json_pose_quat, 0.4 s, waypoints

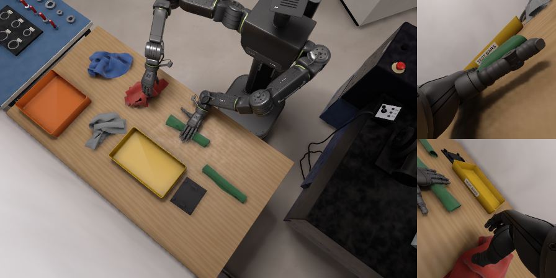R 517 -381 933, 0 0 -100, 99 17 0, 59, tips 13 4 104, 18 74 105, 4 75 106, -10 75 102, -23 76 91. L 564 -146 791, 40 1 -91, -91 1 -40, 81, tips 103 -3 28, 23 -123 78, 4 -129 85, -14 -122 82, -33 -106 68. Base. Camera 874 176 2095, -24 -16 -96, -55 84 0
{"right": {"position": [0.517, -0.381, 0.933], "rotation": [0.000, 0.644, 0.765, -0.001], "gripper": 0.059, "thumb": [0.013, 0.004, 0.104], "index": [0.018, 0.074, 0.105], "middle": [0.004, 0.075, 0.106], "ring": [-0.010, 0.075, 0.102], "little": [-0.023, 0.076, 0.091]}, "left": {"position": [0.564, -0.146, 0.791], "rotation": [0.152, -0.691, 0.693, -0.141], "gripper": 0.081, "thumb": [0.103, -0.003, 0.028], "index": [0.023, -0.123, 0.078], "middle": [0.004, -0.129, 0.085], "ring": [-0.014, -0.122, 0.082], "little": [-0.033, -0.106, 0.068]}, "base": [0.000, 0.000, 0.000]}

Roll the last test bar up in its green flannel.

{"right": {"position": [0.518, -0.381, 0.933], "thumb": [0.012, 0.003, 0.104], "index": [0.018, 0.075, 0.105], "little": [-0.023, 0.077, 0.092]}, "left": {"position": [0.580, -0.145, 0.784], "rotation": [0.145, -0.692, 0.693, -0.142], "index": [0.023, -0.122, 0.079], "middle": [0.003, -0.129, 0.086], "ring": [-0.015, -0.122, 0.082], "little": [-0.034, -0.104, 0.071]}}
